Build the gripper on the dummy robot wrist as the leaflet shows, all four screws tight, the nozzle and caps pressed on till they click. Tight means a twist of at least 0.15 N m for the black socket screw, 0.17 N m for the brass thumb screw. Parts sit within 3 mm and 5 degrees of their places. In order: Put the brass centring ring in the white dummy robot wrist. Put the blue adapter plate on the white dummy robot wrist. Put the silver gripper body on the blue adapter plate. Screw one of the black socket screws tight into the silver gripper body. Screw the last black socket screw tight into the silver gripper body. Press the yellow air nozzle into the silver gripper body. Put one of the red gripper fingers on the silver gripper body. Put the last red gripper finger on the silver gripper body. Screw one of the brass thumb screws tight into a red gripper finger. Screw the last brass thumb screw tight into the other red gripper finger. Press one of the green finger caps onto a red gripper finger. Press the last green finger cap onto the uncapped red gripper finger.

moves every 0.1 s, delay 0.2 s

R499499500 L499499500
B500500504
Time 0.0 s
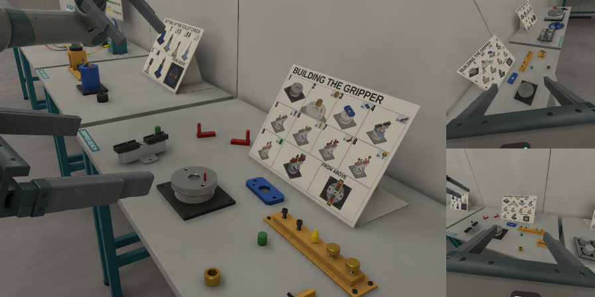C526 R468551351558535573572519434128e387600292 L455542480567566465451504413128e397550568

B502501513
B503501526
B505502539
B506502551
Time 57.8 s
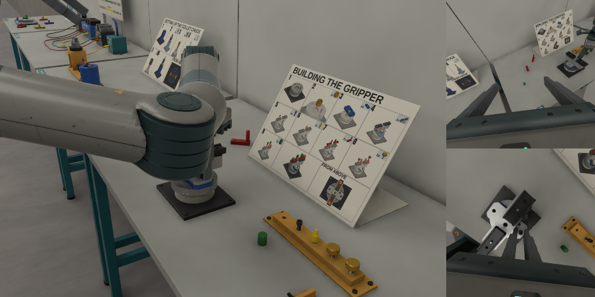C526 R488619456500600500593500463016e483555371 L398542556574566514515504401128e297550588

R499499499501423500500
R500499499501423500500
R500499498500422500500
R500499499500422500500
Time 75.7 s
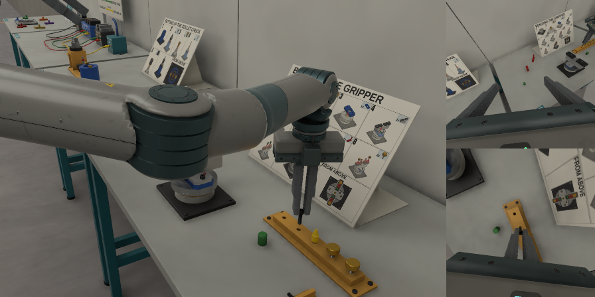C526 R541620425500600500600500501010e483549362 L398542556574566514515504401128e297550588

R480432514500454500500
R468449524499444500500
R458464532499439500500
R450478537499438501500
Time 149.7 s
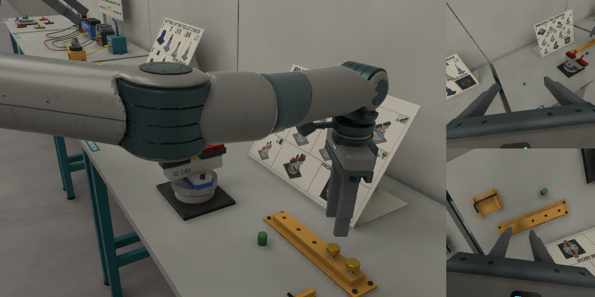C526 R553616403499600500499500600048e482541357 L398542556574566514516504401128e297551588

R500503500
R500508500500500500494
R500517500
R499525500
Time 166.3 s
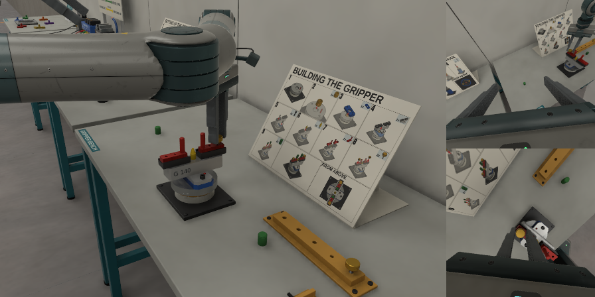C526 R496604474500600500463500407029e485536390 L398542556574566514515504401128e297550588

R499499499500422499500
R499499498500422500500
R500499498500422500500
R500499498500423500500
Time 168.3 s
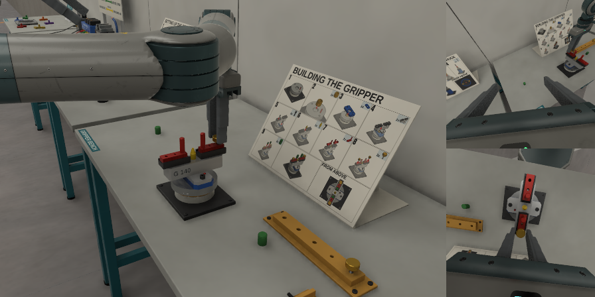C526 R497603474500600500439500579029e485536390 L398542556574566514515504401128e297551588

R500499498500475500500
hold
R500500498500497500471
hold
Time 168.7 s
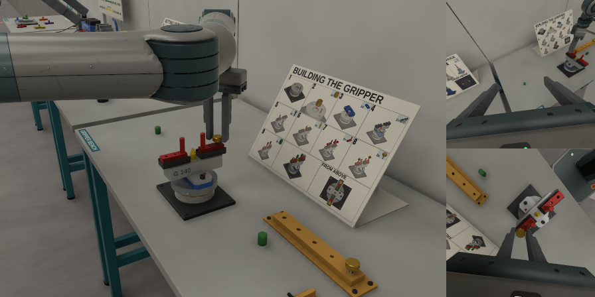C526 R497603474500600500406500535029e485535390 L397542556574566514515504401128e297551588

hold
hold
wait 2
R500500499500523500500
R500500499500546500500
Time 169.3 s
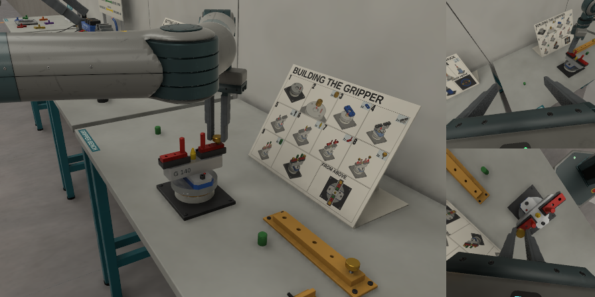C526 R497603474500600500405500532023e485535390 L397542556574566514515504401128e297551588

R500500499500566500500
R500500499500574500500
R500500499500577500500
R500500499500577500500
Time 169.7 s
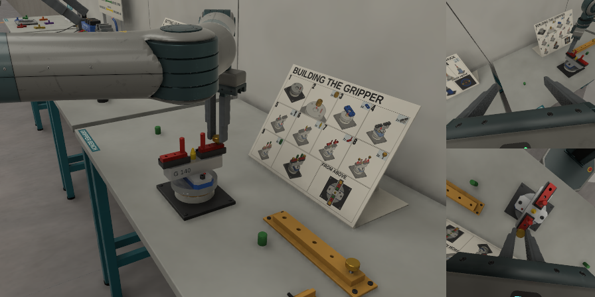C526 R496603474500600500423500564023e485536390 L397542556574566514515504401128e297551588

R500500498500577500500e500499502
R500500498500577500500
R500500498500578500500
R500500498500578500500
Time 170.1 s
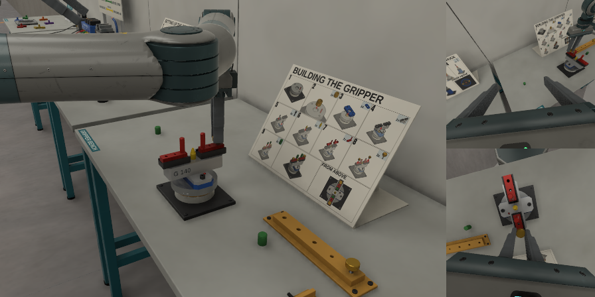C526 R496604474500600500495500600023e485536390 L397542556574566514515504401128e297551588

R500500498500578500500
R500500498500577500500
R500500498500577500500
R500500498500577500500
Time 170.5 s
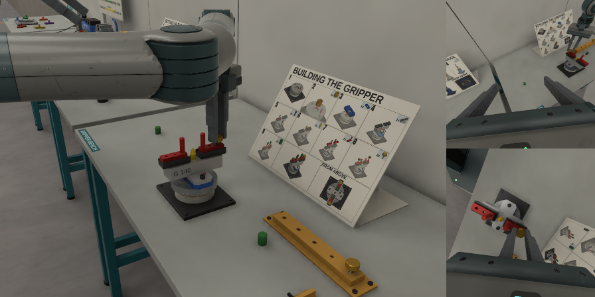C526 R496604474500600500571500571023e485536390 L397542556574566514516504401128e297550588

R500500498500578501500e500499502
R500500498500578501500
R500500498500578501500
R500500498500577501500
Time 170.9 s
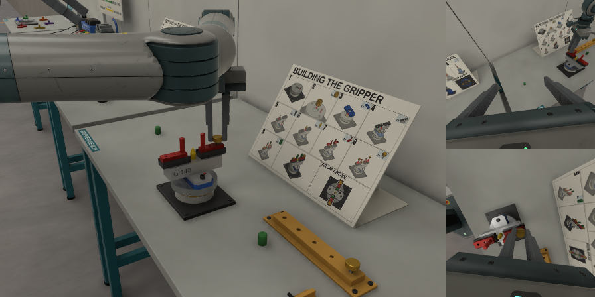C526 R497604475500600500600500495023e485536390 L397542556574566514516504401128e297550588

R499500498500577500500
R499500498500577500500
R499500498500578500500
R499500498500578500500
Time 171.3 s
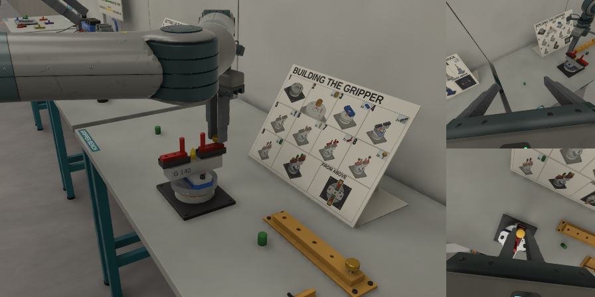C526 R497604474500600500563500423023e485536390 L397542556574566514516504401128e297550588

R499500498500577500500
R499500498500577500500e500499502
R499500498500577500500
R499500498500577500500
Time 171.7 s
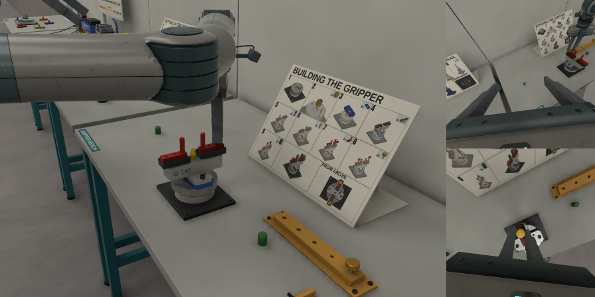C526 R497604474500600500485500401023e485536390 L398542556574566514515504401128e297550588

R499500499500572500500
R499500499500563500515
R499500499500544500506
hold
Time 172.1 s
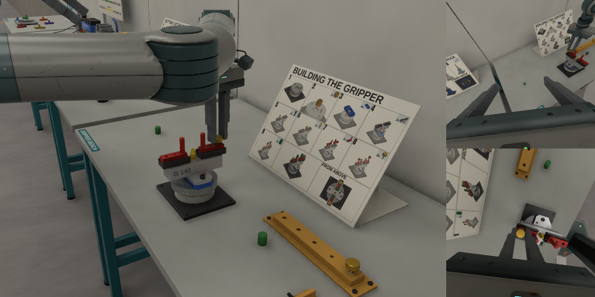C526 R497604474500600500417500444023e485536390 L397542556574566514515504401128e297551588

hold
hold
hold
R500499499501496500500
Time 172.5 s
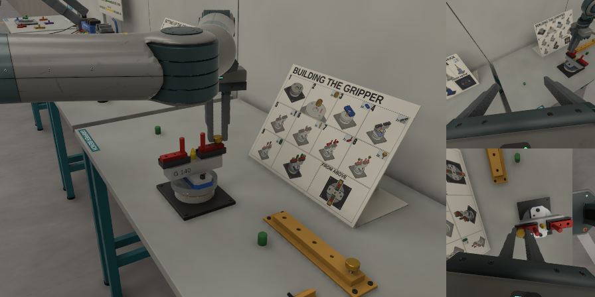C526 R497604474500600500402500479023e485536390 L398542556574566514515504401128e297551588

R500499499501477500500
R500499498501454500500
R500499498500436500500
R500499498500427500500
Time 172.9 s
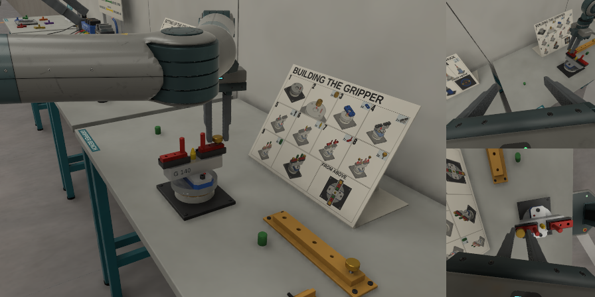C526 R497604474500600500403500474029e485537390 L398542556574566514515504401128e297551588

R500499499500424500500
R499499499500423500500e500497503
R499499499500423500500
R499499499501423500500
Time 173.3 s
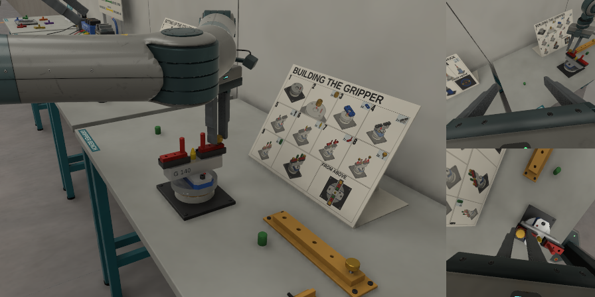C526 R497604474500600500444500417029e485537390 L398542556574566514515504401128e297551588

R499499499501423500500
R500499498501423500500
R500499498501422499500
R500499498500422499500
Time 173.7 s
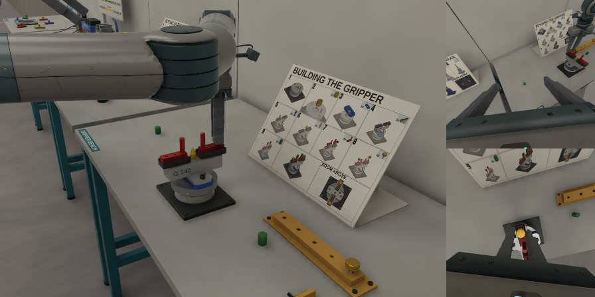C526 R496604474500600500524500403029e485536390 L397542556574566514516504401128e297551588

R500499499500422500500
R500499499500423500500
R500499499500423500500
R499499499501423500500e500498501
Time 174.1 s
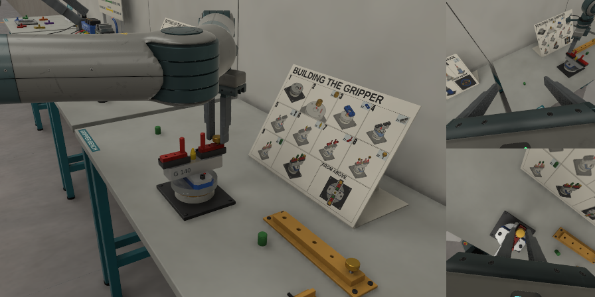C526 R497604474500600500588500453029e485536390 L398542556574566514515504401128e297551588

R499499498500423500500
R499499498500423500500
R499499499500423500500
R500499499500422500500
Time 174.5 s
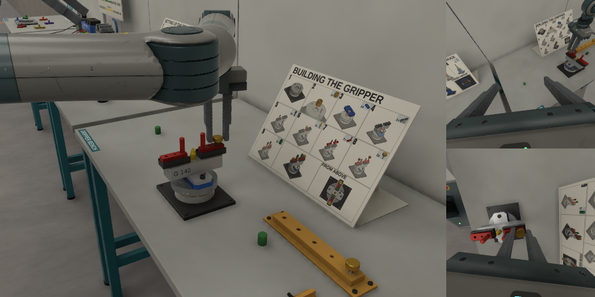C526 R497604474500600500594500534029e485536390 L398542556574566514515504401128e297550588

R500499499500422500500
R500499498500422500500
R499499498500423500500
R499499499500423500500
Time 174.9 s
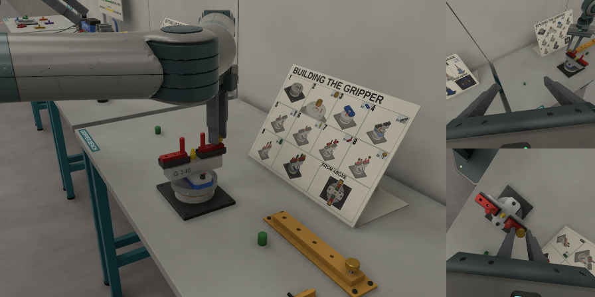C526 R497604474500600500538500593029e485536390 L398542556574566514515504401128e297550588

R500499499500423500500
R500499499500424500500
R500499499501428500500
R499499499501437500500e500499500
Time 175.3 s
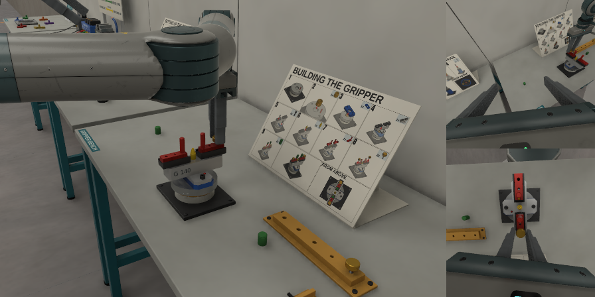C526 R496604474500600500457500590029e485536390 L398542556574566514515504401128e297550588

R499499498500456500500
R500499498500475500500
hold
R500499499500497500471
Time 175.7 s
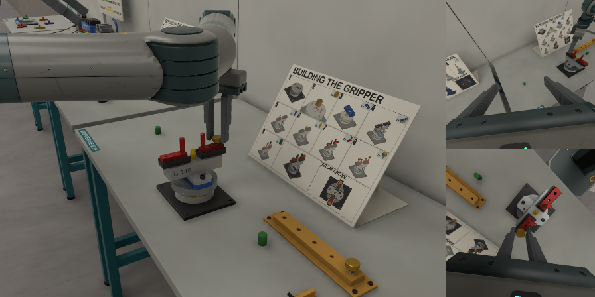C526 R497604474500600500409500541029e485536390 L398542556574566514515504401128e297550588

hold
hold
hold
hold
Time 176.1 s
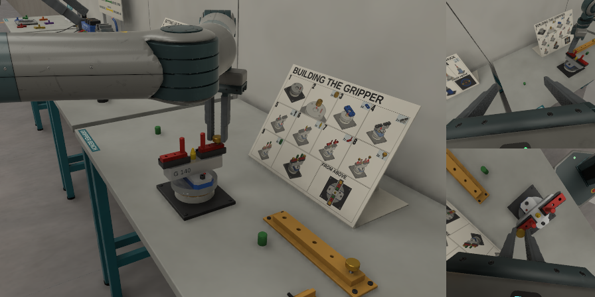C526 R497604474499600500405499532023e485536390 L397542556574566514515504401128e297550588

hold
R500500498500523499500
R500500498500547500500
R500500498500567500500
R500500498500574500500
R500500498500576500500
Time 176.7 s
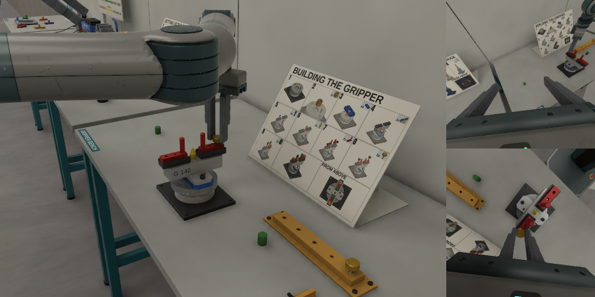C526 R496604474500600500417500556023e485536390 L397542556574566514515504401128e297550588

R500500498500577500500e500500502
R500500498500577500500
R500500498500577500500
R500500498500577500500
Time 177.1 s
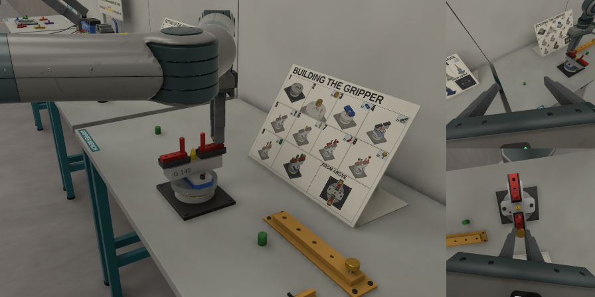C526 R497604474500600500485500599023e485536389 L397542556574566514516504401128e297550588

R500500498500578501500
R500500498500578501500e500500502
R500500498500578501500
R500500498500577500500
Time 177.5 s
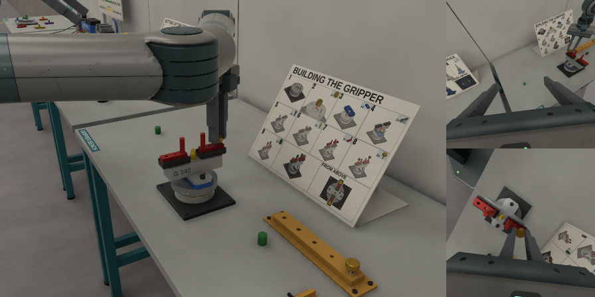C526 R497604474500600500563500578023e485536389 L397542556574566514516504401128e297550588

R500500498499577500500
R500500498499577500500
R499500498500578500500
R499500498500578500500
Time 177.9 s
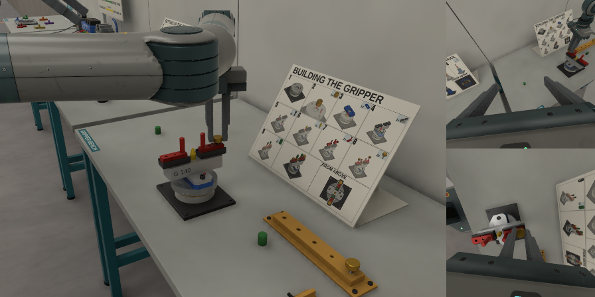C526 R497604474500600500600500506023e485536389 L397542556574566514515504401128e297551588

R500500498500578500500e500499502
R500500498500577500500
R500500498500577500500
R500500498500577500500
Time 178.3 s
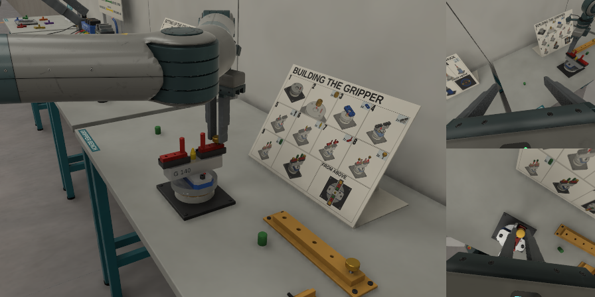C526 R497604474500600500571500429023e485536390 L398542556574566514515504401128e297551588

R500500498500578501500
R500500498500578501500
R499500498500578500500
R499500498500577500500
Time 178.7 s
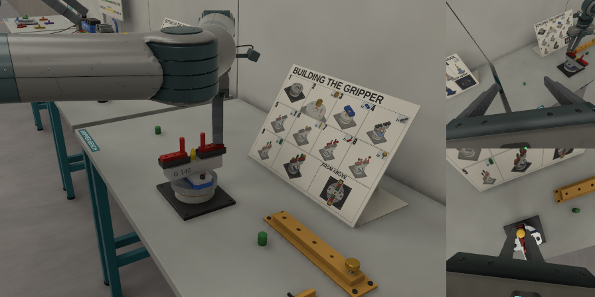C526 R497604474500600500495500400023e485536390 L397542556574566514515504401128e297551588

R499500498500576500500e500499502
R499500498500571500500
R499500498500563500515
R499500498500544500506
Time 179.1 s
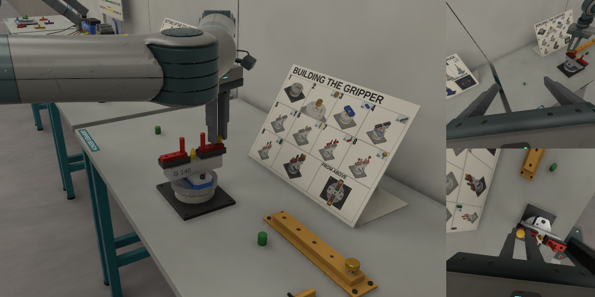C526 R497604474500600500423500436023e485537390 L398542556574566514515504401128e297551588

R500499499500521500500
R500499500500487500500
R500499500500457500500
R499499499500436500500
